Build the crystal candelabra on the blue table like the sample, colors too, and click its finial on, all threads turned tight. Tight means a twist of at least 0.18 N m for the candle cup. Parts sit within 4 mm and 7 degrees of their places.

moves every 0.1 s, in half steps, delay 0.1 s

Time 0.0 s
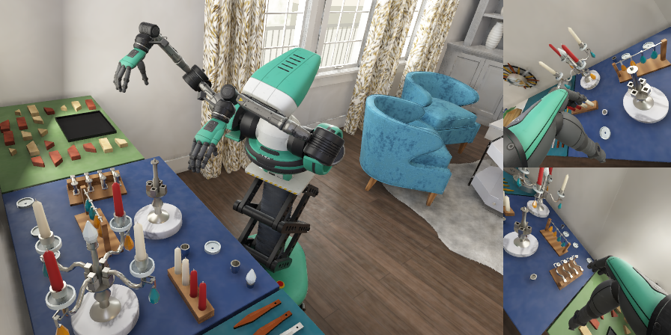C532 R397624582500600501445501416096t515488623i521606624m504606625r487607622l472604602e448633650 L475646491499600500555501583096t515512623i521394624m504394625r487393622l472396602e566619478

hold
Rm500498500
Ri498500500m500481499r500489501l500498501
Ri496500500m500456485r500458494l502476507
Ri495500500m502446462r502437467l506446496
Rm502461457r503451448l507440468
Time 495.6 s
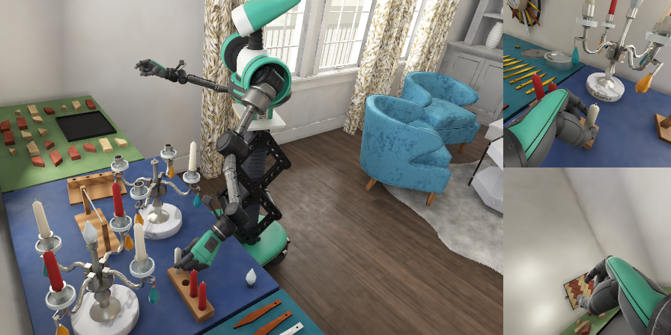C532 R377638674438512423431445547014t515526624i515568626m506543574r490540566l478539559e499670727 L463704436429570511515500599011t515472624i516435626m506456574r491460566l479461559e497657536

Lt500496500i500506500
Lt500499499i500503499
Lt500494498i501507497m500500499r500500499l500500499
Lt501488497i502511496m500500497r500500497l501500497
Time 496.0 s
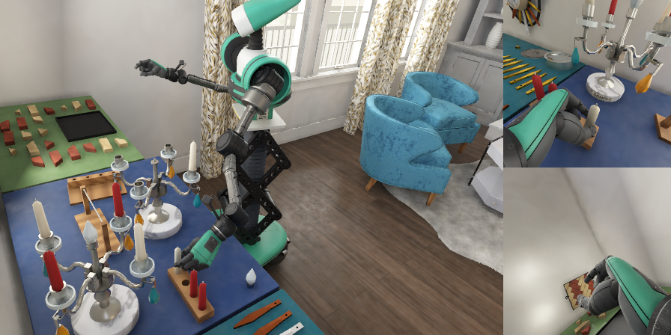C532 R377638674438512423431445547014t515526624i515568626m506543574r490540566l478539559e499670727 L463704436429570511515500599008t515470625i515439626m506456574r491460566l479461559e497657536

L500496500t501487496i502511496
L500486500t501487496i502511496m500500497r500500497l501499497
L500480500i502512496m500500497r500500497
L500476500t501488497m500500497l500500498
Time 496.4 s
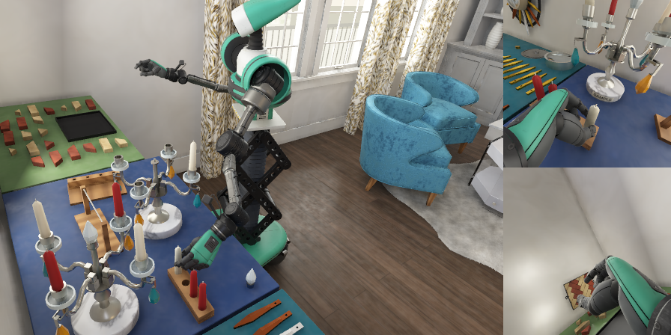C532 R377638674438512423431445547014t515526624i515568626m506543574r490540566l478539559e499670727 L463703436429570511515500599006t515469624i516440625m507456571r491460562l479461556e496657537

L500478500m500500497r499500497l500500498
L500476500e487492500
L498472506m500500497r500499497l500499498
L498462512503504499500
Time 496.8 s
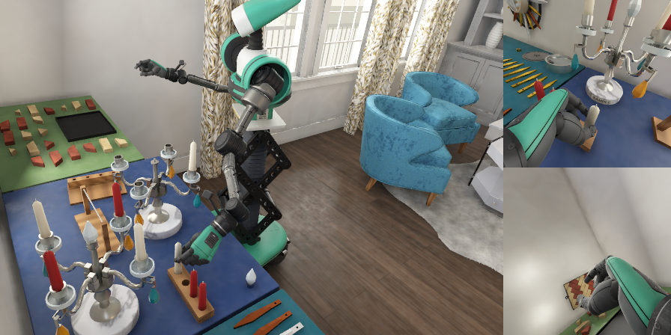C532 R377638674438512423431445547014t515526624i515568626m506543574r490540566l478539559e499670727 L464699436429570511515500599006t515469624i516440625m507456567r490460559l479460554e495657537

L493446525505506498500m500500497l500499498
L491428537505508498500m500500497r499499499
L484416552505512498500
L478406562508514496500
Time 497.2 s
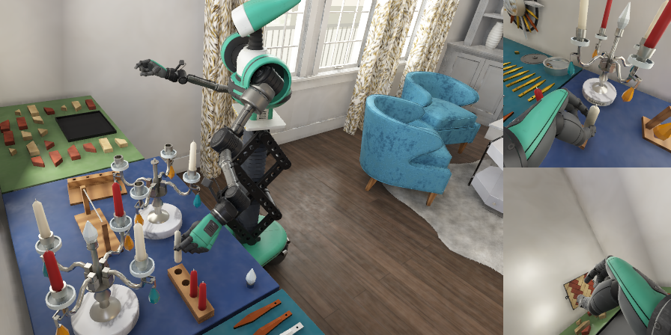C532 R377638674438512423431445547014t515526624i515568626m506543574r490540566l478539559e499670727 L463689441430570515518497598006t515469624i516440625m507456564r490459557l478459551e490656540

L472400568508514496500t502488496m500499500r500498499l500499500
L467398571508514496500e460482524
L463402570507514498500e459478521
L458402570507512498500
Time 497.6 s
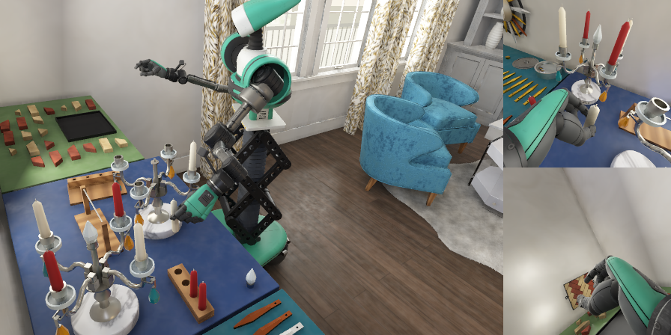C532 R377638674438512423431445547014t515526624i515568626m506543574r490540566l478539559e499670727 L458670454434571524527493596007t515469624i516440625m507455563r490457556l478458551e483655545

L452406570504512499500
L445408572503510499500
L439414572502510501500
L432418572502508501500
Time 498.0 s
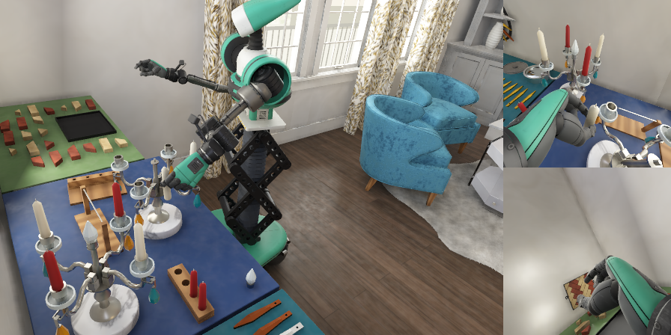C532 R377638674438512423431445547014t515526624i515568626m506543574r490540566l478539559e498670727 L449651468437572530533490594007t515469624i516440625m507455563r490457556l478458551e476650550

L425426569500508500500
L417434568497506501500
L408448567496506501500e487500536
L400462567495504502500e511528523
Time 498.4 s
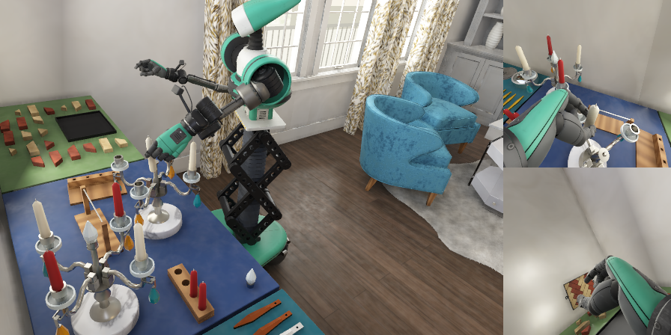C532 R377638674438512423431445547014t515526624i515568626m506543574r490540566l478539559e498670727 L434636482439572533538490592007t515469624i516440625m507455563r490457556l478458551e469646558

L399484564495504502500e531546509
L403504559495502502500e537550503
L418518547497502503500e536542500
L434526536497502503500e530534498
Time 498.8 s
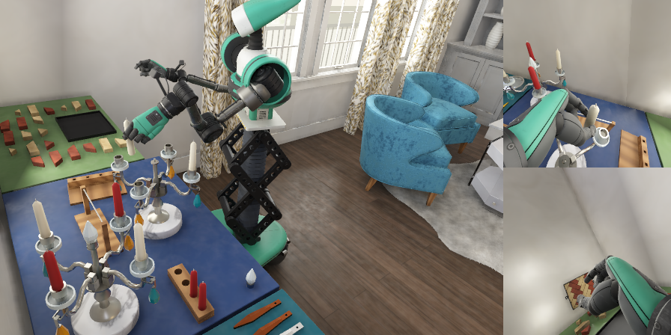C532 R377638674438512423431445547014t515526624i515568626m506543574r490540566l478539559e499670727 L415631494439573531540494592007t515469624i516440625m507455563r490457556l478458551e473653561

L455524525e524524498
L471520517497500501500e520518498
L481514510e513512500
L492508506
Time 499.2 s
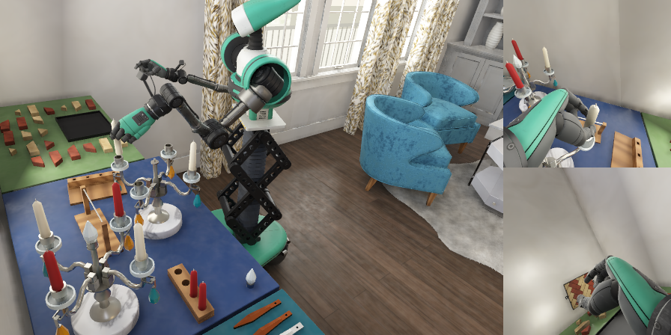C532 R376638674438512423431445547014t515526624i515568626m506543574r490540566l478539559e499670727 L404636500438573530540496591007t515469624i516440625m507455563r490457556l478458551e478658560

hold
hold
hold
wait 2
L501502498e507502492
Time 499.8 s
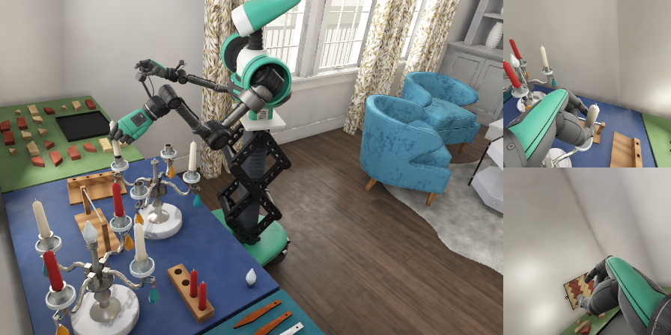C532 R377638674438512423431445547014t515526624i515568626m506543574r490540566l478539559e499670727 L403637501438573530540497591007t515469624i516440625m507455563r490457556l478458551e479659561

L499506496e511504487
L501510496501500498500e514506484
L501510498e515508486
L502510501e517510487
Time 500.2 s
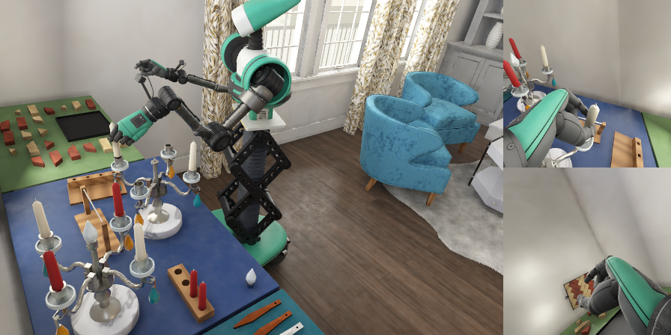C532 R377638674438512423431445547014t515526624i515568626m506543574r490540566l478539559e499670727 L403638500439573530540496591007t515469624i516440625m507455563r490457556l478458551e480660559

L500510500e517510489
L502510501e519510490
L500510500e519508490
L502510501e519508490
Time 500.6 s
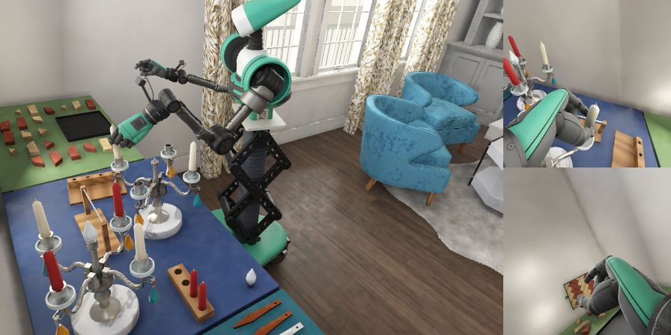C532 R377638674438512423431445547014t515526624i515568626m506543574r490540566l478539559e499670727 L403641500439573530540496592007t515469624i516440625m507455563r490457556l478458551e484662556

L502512501e519508490
L502510501e517508489
L500510500e517506489
L500512500e517508489
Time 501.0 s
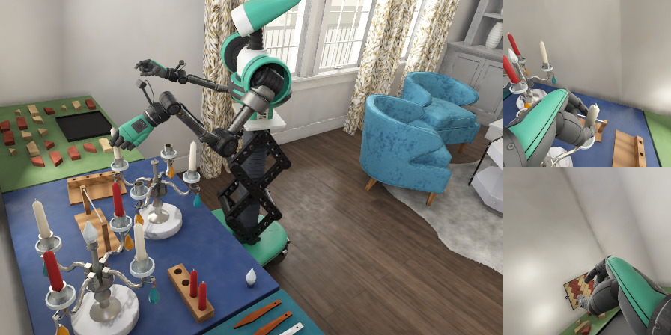C532 R377638674438512423431445547014t515526624i515568626m506543574r490540566l478539559e499670727 L403643500439573530540496592007t515469624i516440625m507455563r490457556l478458551e487664554

L500508500e517506489
L502506501e511504493
hold
L500500500
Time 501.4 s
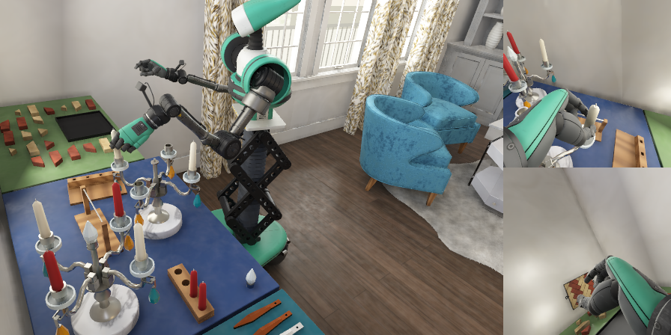C532 R377638674438512423431445547014t515526624i515568626m506543574r490540566l478539559e499670727 L403644500439573530540496592007t516469624i516440625m507455563r490457556l478458551e490665552

hold
hold
Lt501494499i500506499
Lt499500500i500501500
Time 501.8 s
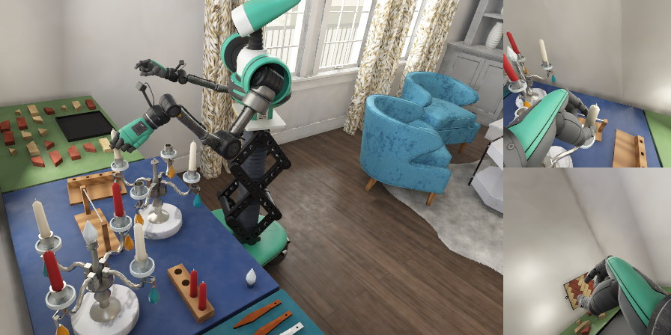C532 R377638674438512423431445547014t515526624i515568626m506543574r490540566l478539559e499670727 L403644500439573530540496592007t516469624i516439625m507455563r490457556l478458551e490665552

Lt500501500i500499500
Lt500501500i500499500
Lt500502500i500498500
Lt500503500i500497500
Lt500507500i500492500m500502503r500502504l501502502
Lt500505500m500501504r500501503l500501503
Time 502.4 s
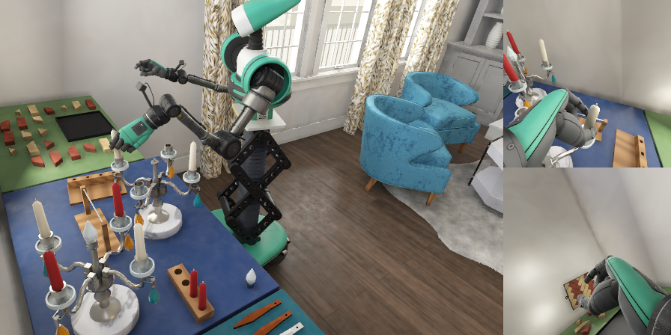C532 R377638674438512423431445547014t515526624i515568626m506543574r490540566l478539559e499670727 L403645500439573530540496592013t515473624i516436626m507455563r490457556l478458551e490665552

Li499495500m500500506r500502507l501502505
Lm500500506l500501504
L504494499m499500506r500500504
L510488495m499501504r500500502l500500502
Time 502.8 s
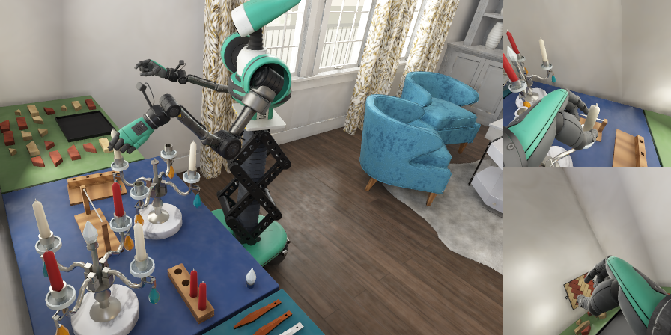C532 R377638674438512423431445547014t515526624i515568626m506543574r490540566l478539559e499670727 L403645500439573530540496592019t515477624i515429626m507456571r490460563l478460557e490665552

L515480493m500500502r500500502
L518478491m500500501l501500502
L518478491
L518480491m500500501r500500501
